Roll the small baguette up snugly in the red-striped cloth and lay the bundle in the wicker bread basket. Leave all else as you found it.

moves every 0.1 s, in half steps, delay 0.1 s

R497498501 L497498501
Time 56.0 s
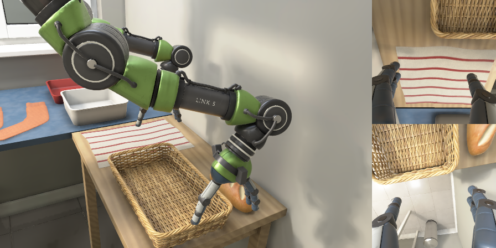C526 R528616380500600500591500542126t500425646i512574647m488574647e462533381 L482616494500600500409500458126t500575645i512426647m488426647e417531487

B499496503
B497487510
B494475520
B492463530
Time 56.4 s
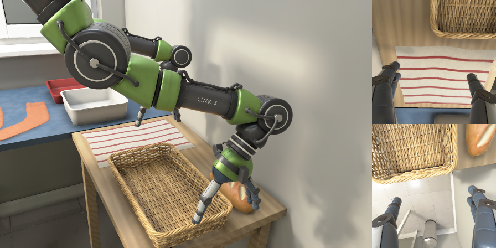C526 R530616381500600500589500545126t500425646i512574647m488574647e464533379 L480617494500600499411500455126t500575645i512426647m488426647e416531484

R498500490 B490452538
L498496490 B489445543
B488442545
B488443545
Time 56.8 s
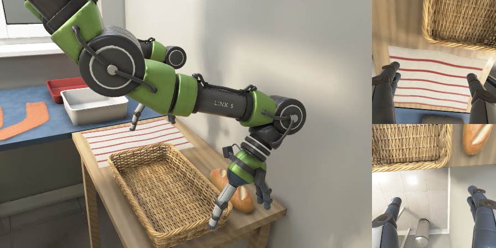C526 R538616379500600500584500554126t500425646i512574647m488574647e471533372 L476616486500600500416500446126t500575645i512426647m488426647e414531472

B489446543
B491453538
B493463531
B495475521
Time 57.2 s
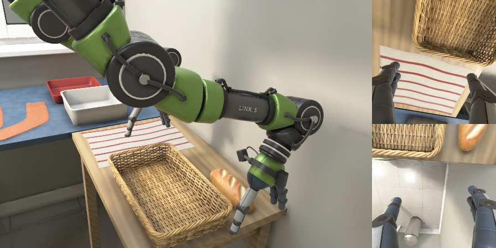C526 R547617378500600500578500563126t500425646i512574647m488574647e482533364 L473616477500600500422500437126t500575645i512426647m488426647e413531456

B497487511
hold
hold
hold
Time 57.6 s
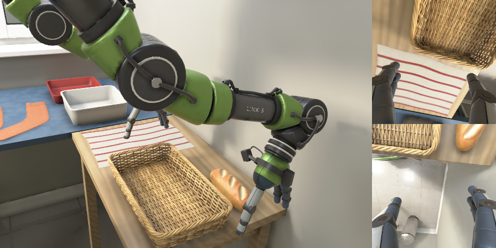C526 R549617379500600500576500565126t500425646i512574647m488574647e485533362 L473616476500600500424500435126t500575645i512426647m488426647e412531451

hold
hold
hold
hold
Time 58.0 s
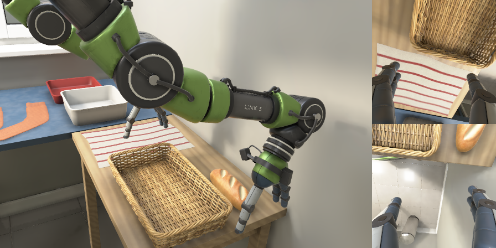C526 R549616380500600500576500565126t500425646i512574647m488574647e485533362 L472616476500600500424500435126t500575645i512426647m488426647e412531451

hold
hold
R496490507503488499500 L492496507502486496500t500499500i500501500m500501500
R496484513505476498500t500501500 L487492512505470494500t500496501i500503501m500503501
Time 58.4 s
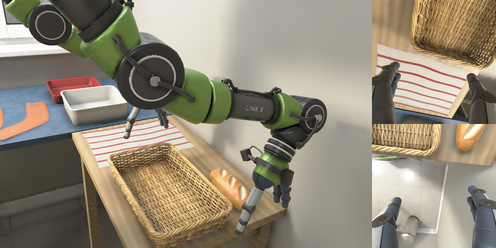C526 R549616379500600500576500565126t500425646i512574647m488574647e485533362 L473616476500600500424500435126t500575645i512426647m488426647e413531451

R496474522509458496500t500504501i500497501m500497501 L479486519509450491500t500497500i500503500m500503500
R494468530510446494500t500502500i500498500m500498500 L470476525510438489500t500494502i500505502m500505502
R496462536513438493500t500505501i500496501m500496501 L462468528510430489500t500485504i500512503m500512503
R495458538513436493500t500501499i500498499m500498499 L457464528508426488500t500496499i500504499m500504499
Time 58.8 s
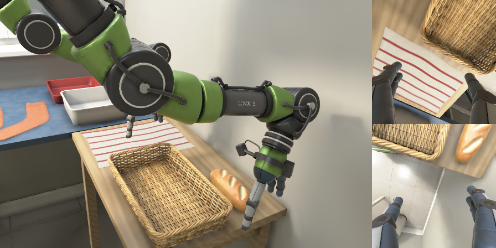C526 R549613383501600505558495581126t500428646i512571647m488571647e481536362 L470614479504600505445506417123t500570647i512430648m488430648e405537450

R494454539512434495500t500503501i500498501m500498501 L454460530507424490500t500500498i500501498m500501498
R493450541512430495500t500509502i500493502m500493502 L449454530507422490500t500500497i500501498m500501498
R491446545512428495500t500501500i500499500m500499500 L446448531504422491500t500499499i500502499m500502499
R490444547511426496500t500506501i500495501m500495501 L442444531504422493500t500493500i500508500m500508500
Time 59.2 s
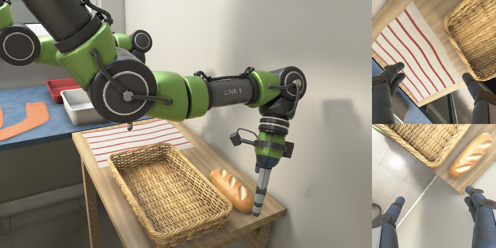C526 R548605390501599513523487596116t500434647i512567648m488567648e475539362 L463607484506599512486513402113t500565646i512435647m488435647e392544447

R490442547511428496500t500496499i500504499m500503499 L441442533501424494500t500496501i500503501m500503501
R490440547509428496500t500506501i500496501m500496501 L438440534501426494500t500487502i500509502m500509502
R489440548509428496500t500499498i500501498m500501498 L437440536500426496500t500495500i500504500m500504500
R489440548509426496500t500502500i500499500m500499500 L439438537497426496500t500492499i500509499m500509499
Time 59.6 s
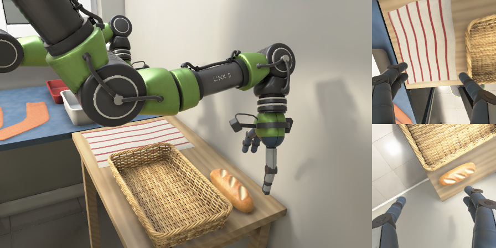C526 R547596398497598518483482597114t500435647i512566648m488566648e470542363 L453598490504599515529513405097t500556647i512442648m488442648e381549443

R489438548509426496500t500511501i500492501m500492501 L439436537497428496500t500494498i500507498m500507498
R489438548508428497500t500501499i500498499m500498499 L439436537497428496500t500499499i500500499m500500499
R488438550508428497500 L437436538496430498500t500487499i500509500m500509500
R488438550507428495500t500496498i500500498m500500498 L437436538495428497500t500495500i500507500m500507500
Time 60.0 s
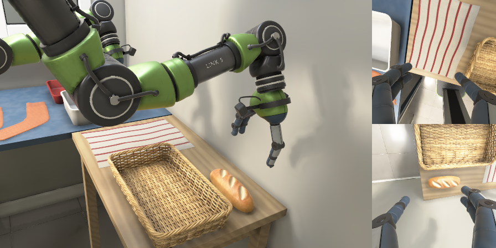C526 R545586406490597520445478580103t500441647i512561648m488561648e468542364 L443588496500599514565511425085t500551646i512449647m488449647e374550441

R488436550507426495500t500503500i500499500m500499500 L437436538495428497500i500511500m500511500
R489436548507426495500t500510501i500494501m500494501 L435434537495428497500t500495500
R488436547507426495500t500502500i500498500m500498500 L434434534495430497500i500505500m500505500
R488436547508426493500t500505500i500494500m500494500 L434432534493430496500t500491500i500505500m500505500
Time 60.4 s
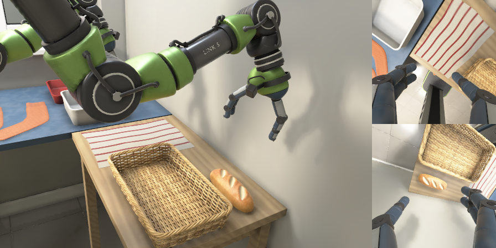C526 R543576415485597519416477550099t500443647i512560647m488559647e468542366 L433577502496599510590508457067t500543646i512459647m488459647e370551440

R488438547506428492500t500498499i500501499m500501499 L435432532493428496500t500495500i500505500m500505500
R488436547507428490500t500505500i500497500m500497500 L435432532494428495500t500492500i500509500m500509500
R488438547507430490500t500498499i500500499m500500499 L436434530494430495500t500495500i500510500m500510500
R487440545506432492500t500499500i500498500m500498500 L437436529496434496500t500491500
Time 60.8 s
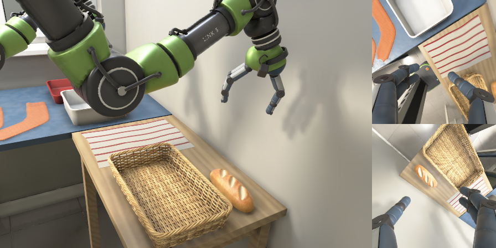C526 R541565424482597515402481506094t500445646i512557647m488556647e469540369 L421565509497600503600503500050t500534646i512467647m488467647e368551441

R488442543506432492500 L438436530496434496500t500495500i500505500m500505500
R488442543506434492500t500501500 L438436530498434495500t500495500i500505500m500505500
R490448538506442492500t500501500i500499500 L446444527498442495500t500495500i500505500m500505500
R491458531505454494500 L456456521500454496500t500495500i500505500m500505500
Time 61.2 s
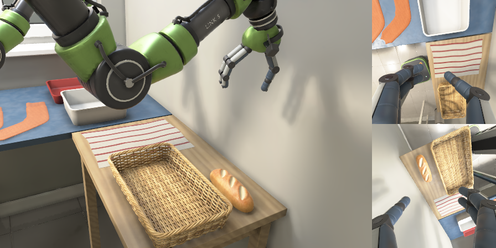C526 R539555431482598511406486469094t500444646i512556647m488555647e472538373 L411555514499600500593500537037t500528646i512473647m488473647e367551444

R494474517504470497500 L471472513499472497500t500492498i500506499m500506499
R496486507 Lt500498500i500502500m500502500
hold
Lt500502501
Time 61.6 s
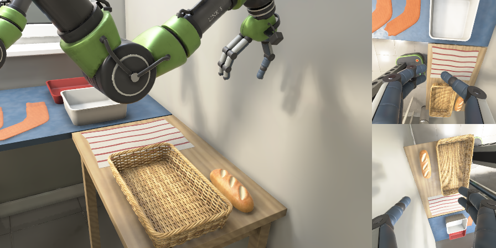C526 R539552433482598510411488456094t500444646i512555647m488555647e473537374 L408551515501600500588499548028t500522645i512478646m488478646e366551445

hold
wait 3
R496498496 L497498496
hold
hold
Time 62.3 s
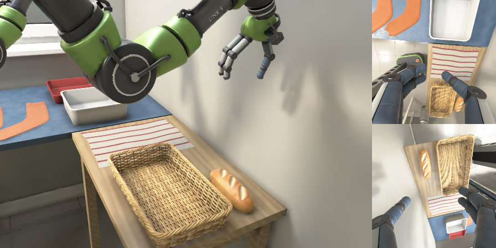C526 R539552433482598510411488456094t500444646i512555647m488555647e473537374 L408551515500600500588500548029t500524646i512477647m488477647e366551445

hold
hold
R498500499 L499500497
R498506499e502508501 L499508497e503508504
R499516497e502518501 L499516497e503518504
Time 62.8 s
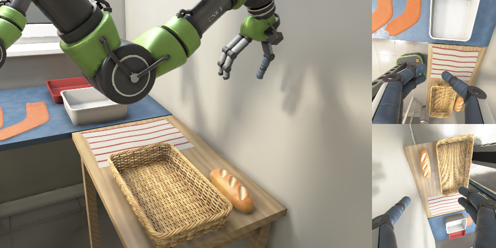C526 R539552433482598510411488456094t500444646i512555647m488555647e473537374 L408551515500600500588500548029t500524646i512477647m488477647e366551445

R499528497e502530501 L498528499e503530504
R499538497e502540501 L498538499e503540504
R498550499e500548500 L498550499e502548501
R498560499e498554499 L499560497e499554497
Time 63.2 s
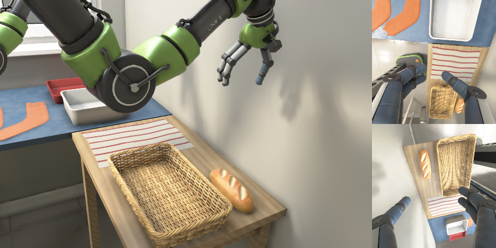C526 R539558433482598510411488456094t500444646i512555647m488555647e473543373 L408558515500600500588500548029t500524646i512477647m488477647e366557445

R498566499e496558498 L499566497e498556495
R499562497e498556499 L499562497e499556497
R499556497e500556500 L497558496e500556500
R499556497e500556500 L498556499e502556501
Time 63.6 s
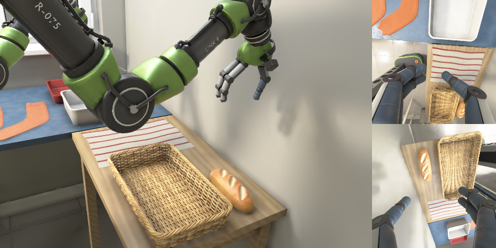C526 R538568433482598510411487456094t500444646i512555647m488555647e472550373 L408567515500600500588500548029t500524646i512477647m488477647e366564444

R499552497e502556501 L498554499e503556504
R499554497e502556501 L498554499e503556504
R498554499e502556501 L499554497e503556504
R498556499e500556500 L499556497e502556501
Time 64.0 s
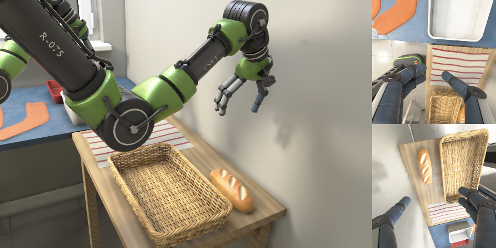C526 R539577433482598510411488456094t500444646i512555647m488555647e472559373 L408576515500600500588500548029t500524646i512477647m488477647e366573444

R498554499e502554501 L499554497e502556501
R499556497e500554500 L499556497e502554501
R499552497e502554501 L498554499e501554503
R499554497e500554500 L498554499e501554503
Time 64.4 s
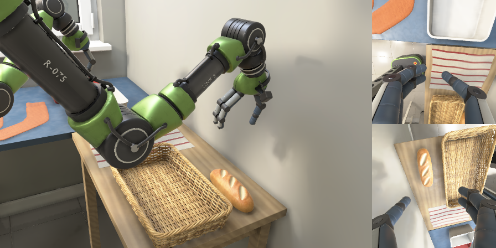C526 R539586433482598510411488456094t500444646i512555647m488555647e472569373 L408586515500600500588500548029t500524646i512477647m488477647e366582444

R498552499e502554501 L498552499e503554504
R498554499e502554501 L499554497e501554503
R498554499e500554500 L499554497e502554501
R499552497e502554501 L499552497e503554504
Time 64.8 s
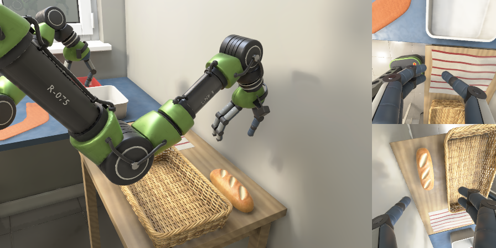C526 R538596433482598510411488456094t500444646i512555647m488555647e472578373 L408595515500600500588500548029t500524646i512477647m488477647e366591444

R499554497e502554501 L498552499e501554503
R499552497e502554501 L498552499e503554504
R498552499e502554501 L498552499e501554503
R498554499e500554500 L499554497e502554501
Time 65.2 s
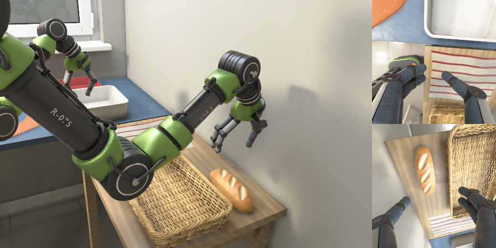C526 R539605433482598510411488456094t500444646i512555647m488555647e472587373 L408604515500600500588500548029t500524646i512477647m488477647e366600444

R498552499e502554501 L499552497e501554503
R499552497e502554501 L499554497e501554503
R499550497e502554501 L499550497e503554504
R499544497e504552502 L498546499e503554508
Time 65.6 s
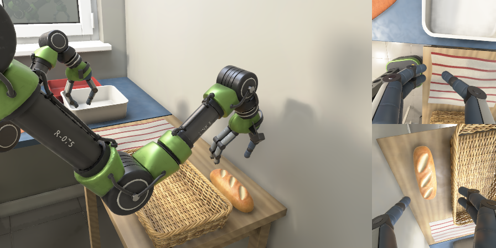C526 R538613433482598510411488456094t500444646i512555647m488555647e472596373 L408612515500600500588500548029t500524646i512477647m488477647e366609444

R498536499e505546503 L498536499e504546509
R498524499e504532502 L498524499e504532509
hold
hold
